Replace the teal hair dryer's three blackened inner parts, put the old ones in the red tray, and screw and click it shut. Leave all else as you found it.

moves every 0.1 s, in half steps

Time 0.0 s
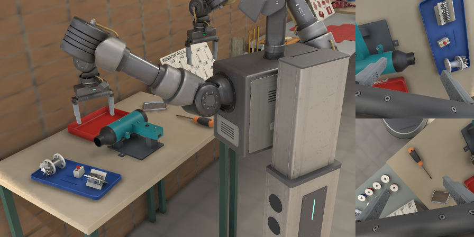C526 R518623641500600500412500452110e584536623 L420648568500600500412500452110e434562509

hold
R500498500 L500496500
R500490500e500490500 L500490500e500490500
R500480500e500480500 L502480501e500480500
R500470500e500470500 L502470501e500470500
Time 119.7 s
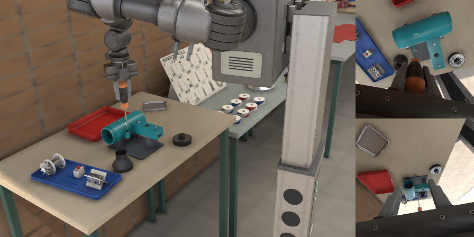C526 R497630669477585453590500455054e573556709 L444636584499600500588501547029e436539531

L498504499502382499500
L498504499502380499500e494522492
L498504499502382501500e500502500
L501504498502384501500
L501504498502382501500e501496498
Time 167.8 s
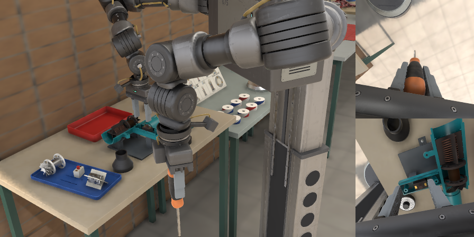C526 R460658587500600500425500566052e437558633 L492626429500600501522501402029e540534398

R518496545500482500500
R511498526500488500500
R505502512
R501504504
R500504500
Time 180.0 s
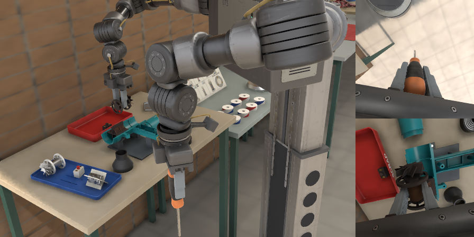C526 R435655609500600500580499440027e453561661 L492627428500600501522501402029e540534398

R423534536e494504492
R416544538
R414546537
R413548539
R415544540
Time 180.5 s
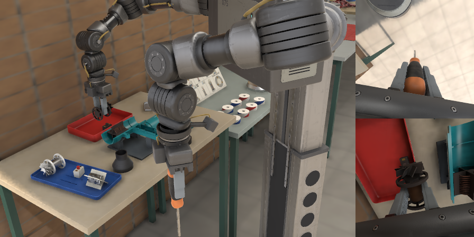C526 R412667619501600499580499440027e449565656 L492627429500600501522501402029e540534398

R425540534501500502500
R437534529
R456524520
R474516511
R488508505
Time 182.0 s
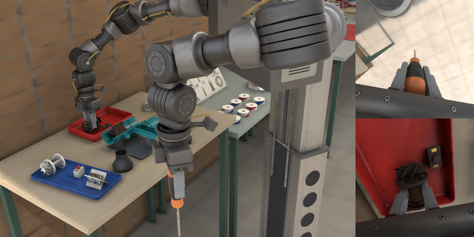C526 R399685625500600499580500440027e445577645 L492627429500600501522501402029e540534398

hold
R502500501
R502500501
hold
R502500501500500500517
hold
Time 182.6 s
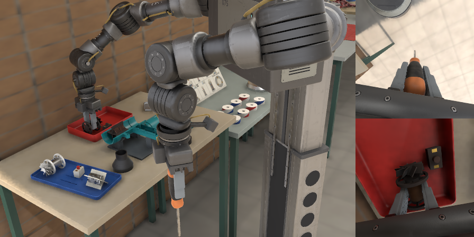C526 R400685625499600499580500440027e445577645 L492627429500600501522501402029e540534398

R500500500
hold
hold
hold
hold
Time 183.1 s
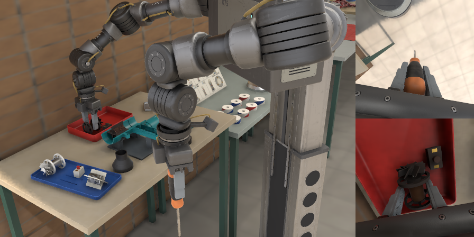C526 R399685625499600499580500440044e445577645 L492627429500600501522501402029e540534398

hold
R500492500500500500529e499488502
R502484501500498500500
R503470497500496500500
R509460492498490499500
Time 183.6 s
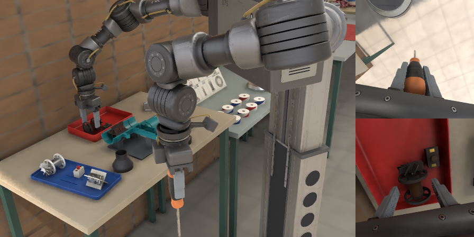C526 R400681625499600499581500442072e445574646 L492627428500600501522501402029e540534398

R518454482495474496500
R532454470492458493500
R547458453488438490500
R561462441483422489500
R567468436478414489500e499474504
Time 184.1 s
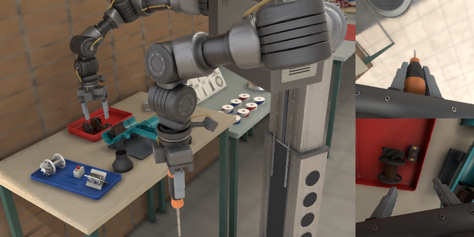C526 R412669613510599490599489492073e446567651 L492627428500600501522501402029e540534398

R571470436475410493500e496474501
R572470434473408494500
R569470435470412495500
R561472441470422497500
R552476451474434496500
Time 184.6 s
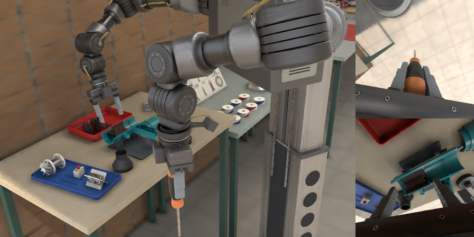C526 R429662597526594479574494567073e445562650 L492627428500600501522501402029e540534398

R537484465482454499500
R523490480488472499500
R511498491492488498500
R503504497498496499500
hold
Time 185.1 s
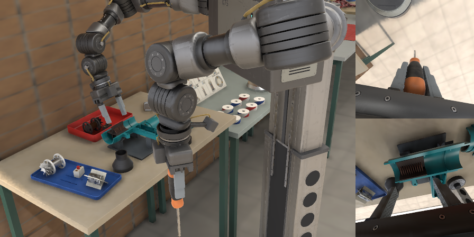C526 R434661593531592477560500580073e444562649 L492627429500600501522501402029e540534398

hold
hold
R500512500
R499526502
R500544500499500502500
R500556500501500502500
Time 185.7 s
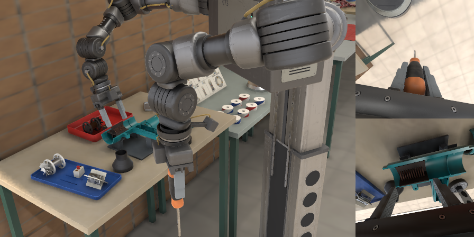C526 R434666593531592477560500580073e444565648 L492627428500600501522501402029e540534398

R500552500
R500540500e496520486
R500526500e498506491
R502514501
hold
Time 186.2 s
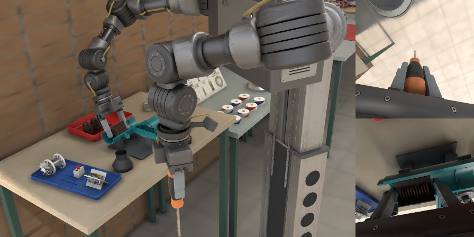C526 R433675593530593478560500580073e443569644 L492626428500600501522501402029e540534398

R500502500
hold
R500500500
R500498500500500500495
hold
hold
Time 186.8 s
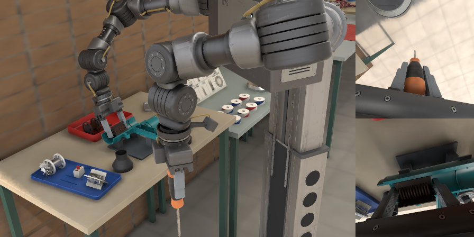C526 R433676592530593478560500580068e443569644 L492627428500600501522501402029e540534398

R502500501500500500495
hold
R500500500500500500495
R500500500
hold
hold
R500500500500500500495
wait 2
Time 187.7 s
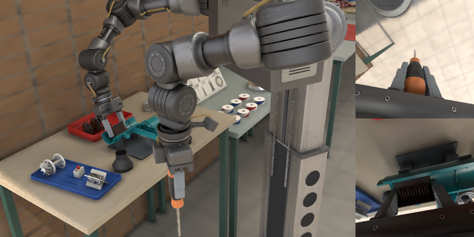C526 R434676593530593478560500580061e443569644 L492627428500600501522501402029e540534398

R500492500
R500482500
R500468500
R501454502
R498446508501500502500
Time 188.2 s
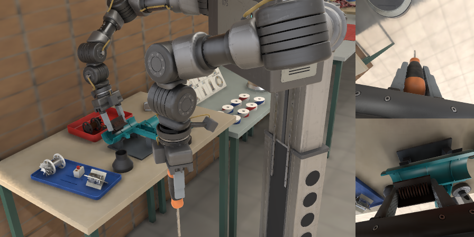C526 R433668593530593478560500580061e443566646 L492627428500600501522501402029e540534398

R497448516503500505500
R492464535509500511500
R485486556514500517500
R478512581520500525500
R475530599524500532500
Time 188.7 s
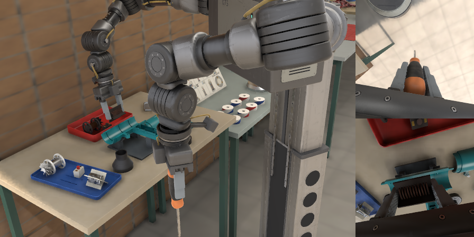C526 R430664607514598490560500580061e448560655 L492627428500600501522501402029e540534398

R473536607525500535500e531500543
R472536609527500535500e528500538
R470536608527500537500
R473534607527500535500e536520540
R475530597524500532500e534524533
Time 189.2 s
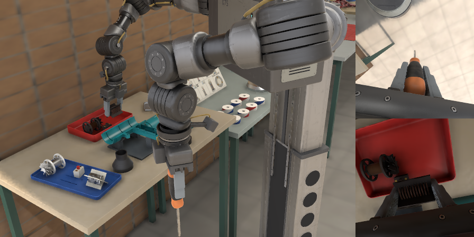C526 R422673636483598514560499580061e456563665 L492626428500600501522501402029e540534398

R479524584521500529500
R485518558515500521500
R490512535509500513500
R495508515
R499506504
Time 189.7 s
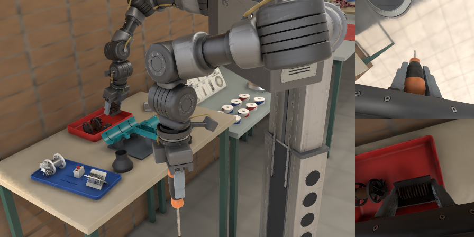C526 R419677648470593523560500580061e461566669 L492627428500600501522501402029e540534398

hold
hold
hold
R500512500501500502500
R499528498503500505500
R499540498505500506500
